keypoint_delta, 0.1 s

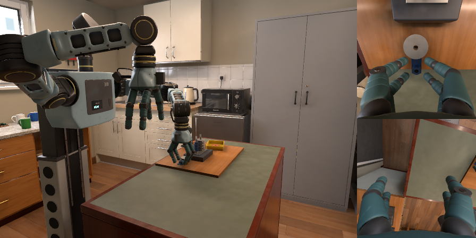R -87 109 612, 0 100 0, 27 0 96, 112, tips 19 -66 131, 19 66 131, -19 66 131, -19 -66 131. L 9 349 964, -1 100 0, 87 1 -49, 31, tips 19 23 131, 19 -24 131, -19 -23 131, -19 23 131. Base. Camera 1253, 0 18 98, 100 1 0

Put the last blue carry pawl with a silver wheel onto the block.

R500500500 L500512500493499503506499496t500495500i500504500m500505500r500495500 B500500500
